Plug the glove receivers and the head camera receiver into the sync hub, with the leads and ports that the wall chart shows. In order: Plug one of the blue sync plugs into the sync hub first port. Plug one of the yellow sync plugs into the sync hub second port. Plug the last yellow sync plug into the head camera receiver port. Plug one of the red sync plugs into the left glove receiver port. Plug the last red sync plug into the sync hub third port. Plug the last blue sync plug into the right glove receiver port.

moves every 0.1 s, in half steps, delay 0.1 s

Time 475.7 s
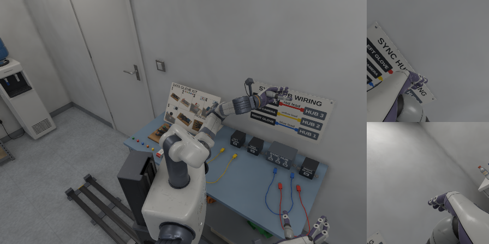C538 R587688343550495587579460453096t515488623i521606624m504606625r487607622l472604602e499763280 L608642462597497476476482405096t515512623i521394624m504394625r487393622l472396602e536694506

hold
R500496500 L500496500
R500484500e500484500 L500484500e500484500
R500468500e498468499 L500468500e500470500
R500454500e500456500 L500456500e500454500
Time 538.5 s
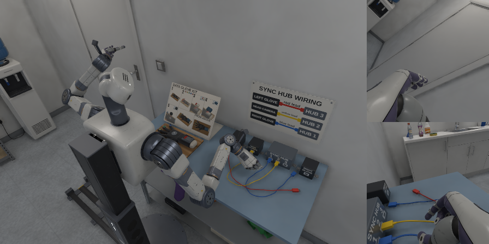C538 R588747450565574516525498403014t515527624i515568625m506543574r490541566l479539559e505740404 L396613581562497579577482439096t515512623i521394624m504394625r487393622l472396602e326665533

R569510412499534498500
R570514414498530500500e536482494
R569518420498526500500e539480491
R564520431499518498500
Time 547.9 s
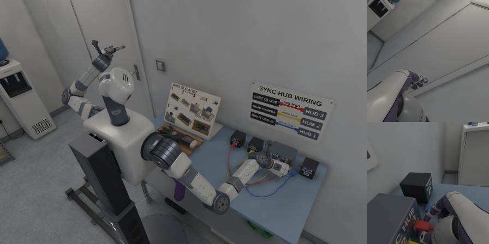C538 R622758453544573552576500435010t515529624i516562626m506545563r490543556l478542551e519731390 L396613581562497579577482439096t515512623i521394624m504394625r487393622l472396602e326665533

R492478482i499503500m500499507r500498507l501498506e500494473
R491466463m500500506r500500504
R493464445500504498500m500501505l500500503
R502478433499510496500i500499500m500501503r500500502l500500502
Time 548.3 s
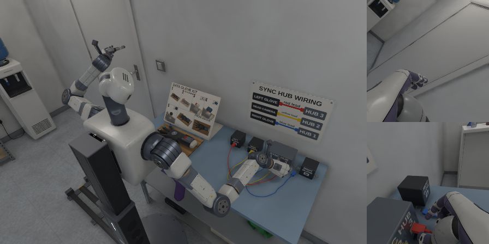C538 R621753448544573552576500435015t515526625i515568625m507544570r490541562l479539557e519730382 L396613581562497579577482439096t515512623i521394624m504394625r487393622l472396602e326665533

R511496437498514493500m500500502r500500502
R517514455497512495500m500500502r500500502
R517520480r500500502l501500501
R512514495m500500502
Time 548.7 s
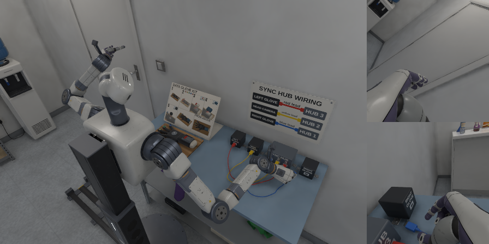C538 R623752437551572548571497429014t515526625i515568625m507544572r490541564l478539558e517730379 L396613581562497579577482439096t515512623i521394624m504394625r487393622l472396602e326665533

R504506499500502500500r500499501
hold
R500500500
hold
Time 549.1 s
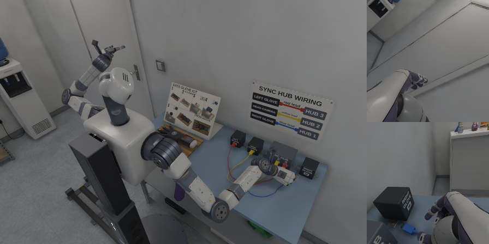C538 R624754436551572547570497428014t515526625i515567625m507544574r490541566l479539559e517730380 L396613581562497579577482439096t515512623i521394624m504394625r487393622l472396602e326665533

R506506508t500498500i500501500
R520516521500504500500e514498526
R531526532500506498500
R539536534500508498500
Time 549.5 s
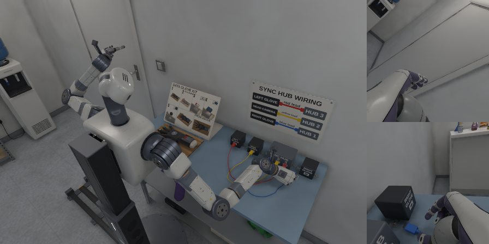C538 R627756439552572546569497427016t515525625i515568625m507544574r490540566l479539559e518730382 L396613581562497579577482439096t515512623i521394624m504394625r487393622l472396602e326665533

R532540528500506500500
R519536517
R507524506
hold
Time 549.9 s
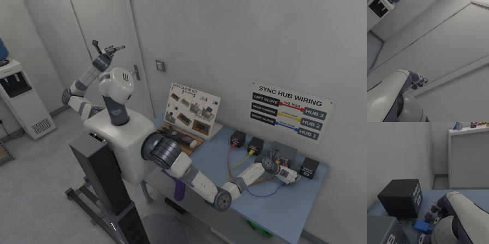C538 R632763444554572545566497425017t516524625i515568625m507544574r490540566l479539559e522730393 L396613582562497579577482439096t515512623i521394624m504394625r487393622l472396602e326665533

hold
R502506500t498500500
Rt497500500
Rt498505500i500495500
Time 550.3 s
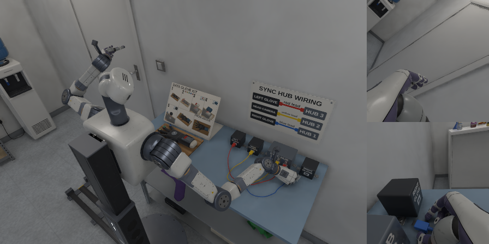C538 R632763444554571545566497425016t517525624i515568625m507544574r490540566l479539559e522730393 L396613581562497579577482439096t515512623i521394624m504394625r487393622l472396602e326665533

R500502500
R500498500t498505500i500495500
Rt498505500i500495500
Rt498505500i500495500
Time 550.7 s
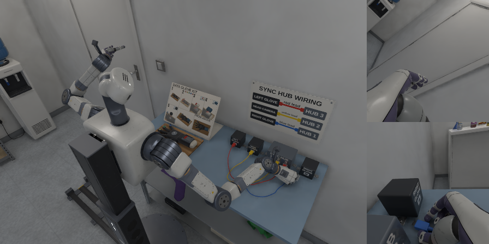C538 R632763444554572545566497425009t516529625i515563626m507544574r490540566l479539559e522730393 L396613581562497579577482439096t515512623i521394624m504394625r487393622l472396602e326665533

Rt499505500i500495500
Rt500504499i501496499
Rt501510496i502490496m500500498r500500498l500500499
Rt501511496i502489496m500500497r500500497l500500497
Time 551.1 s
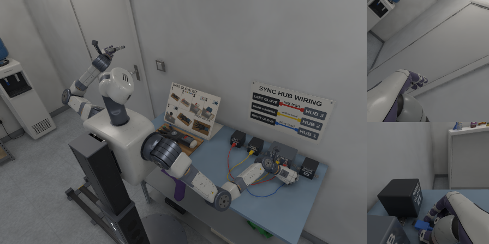C538 R632763444554572545566497425006t516531625i516560626m507544574r490540565l479539559e522730393 L396613581562497579577482439096t515512623i521394624m504394625r487393622l472396602e326665533

Rt500509497i501492497
Rm500500497r500500497
Rm500500497r500500497l501501498
R499492498m500500497l501501498
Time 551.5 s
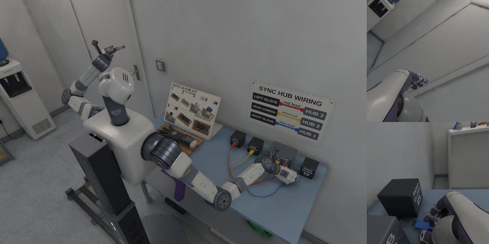C538 R632763444554572544566497425005t515532624i516560625m507544571r490540562l479539556e522730393 L396613581562497579577482439096t515512623i521394624m504394625r487393622l472396602e326665533

R496480491500498500500t501508498m500500497r500500497l501501498
R494464474500494500500m500500497l500500498
R495452453501488502500
R505456437503484503500m500500497r500501498l500500498e508474418
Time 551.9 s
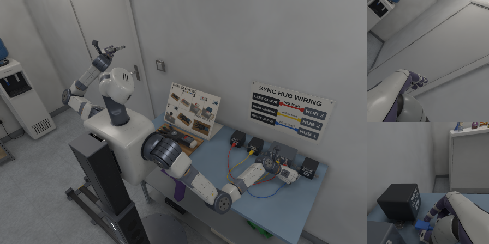C538 R631757439552572547569497428006t515532624i516560625m507544567r490540559l479540553e521729386 L396613582562497579577482439096t515512623i521394624m504394625r487393622l472396602e326665533

R524478428503482503500t501509498i501491498m500500497r500501498l500501498e516464419
R538502445503484503500t501508498i501492498
R543520477501488502500t501509497i501491497m500501498r500501499
R537522509t502511497i502489497l500501499
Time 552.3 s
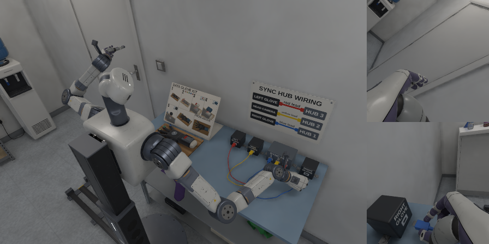C538 R636755429545572553576500435006t516532624i515560626m507544564r490541557l478541551e524724376 L396613581562497579577482439096t515512623i521394624m504394625r487393622l472396602e326665533

R526516521500498500500t501513496i502488496r500501499
R515506516t501515495i502486495r499501499
Rt501509498i501491497
Rt501508498i501493498
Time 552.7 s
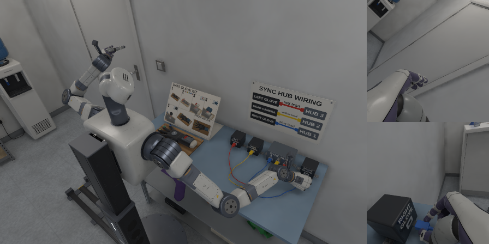C538 R641757432544572554577500437006t516532624i516560625m507545563r490542556l478542551e528722381 L396613581562497579577482439096t515512623i521394624m504394625r487393622l472396602e326665533

R500500500r500501500
hold
hold
R503500505
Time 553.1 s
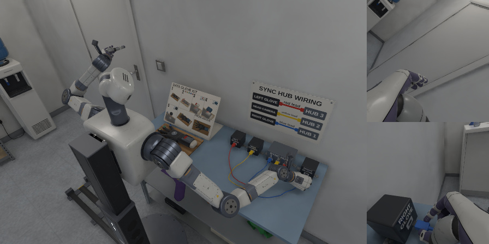C538 R641757432544572554577500437006t516532624i516560625m507545563r490543556l478542551e528722381 L396613581562497579577482439096t515512623i521394624m504394625r487393622l472396602e326665533

R506502508
R510502511
R508502508
R505500505
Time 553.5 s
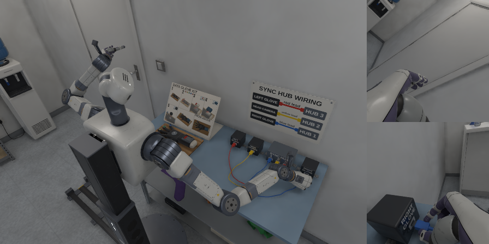C538 R642758434544572554577500437006t516532624i516560625m507545563r490543556l478542551e529722383 L396613581562497579577482439096t515512623i521394624m504394625r487393622l472396602e326665533

Rt501509497i501491497
R501500502t502511497i502489497
Rt502513496i502488496
Rt502515496i502486495
